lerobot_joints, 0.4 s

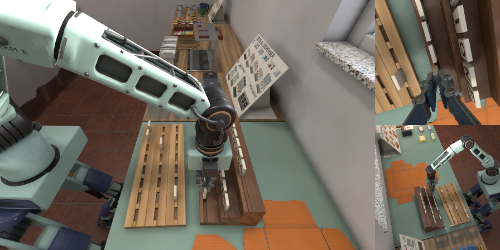R joints 24 37 28 94 -21 55 -80, 553 -37 95, -1 -1 -100, 100 2 -1, 7. Torso joints 268. Base. Camera 518 -292 580, -3 72 -69, 100 3 -2
{"j1.pos": 24.1, "j2.pos": 36.5, "j3.pos": 28.1, "j4.pos": 94.4, "j5.pos": -20.8, "j6.pos": 54.5, "j7.pos": -79.6, "grip.pos": 5, "t1.pos": 268.0, "forward.pos": 0.0, "left.pos": 0.0, "turn_left.pos": 0.0}

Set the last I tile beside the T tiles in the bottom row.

{"j1.pos": 24.1, "j2.pos": 37.5, "j3.pos": 27.8, "j4.pos": 95.2, "j5.pos": -21.1, "j6.pos": 52.4, "j7.pos": -79.4, "grip.pos": 0, "t1.pos": 268.1, "forward.pos": -0.2, "left.pos": 0.3, "turn_left.pos": 0.0}
